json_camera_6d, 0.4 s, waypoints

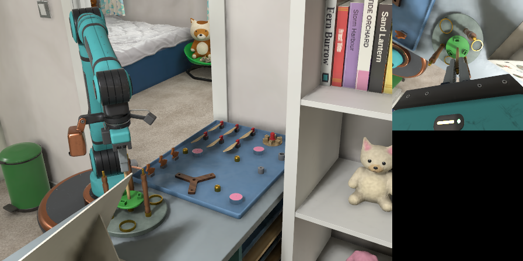R -193 94 1140, 6 91 42, 25 40 -88, 8. Camera 1494, -6 -91 -42
{"arm": {"position": [-0.193, 0.094, 1.140], "rotation": [0.967, -0.155, 0.204, 0.250, 0.395, -0.884], "gripper": 0.008}}

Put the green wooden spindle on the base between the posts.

{"arm": {"position": [-0.191, 0.106, 1.145], "rotation": [0.966, -0.155, 0.204, 0.250, 0.396, -0.884], "gripper": 0.000}}
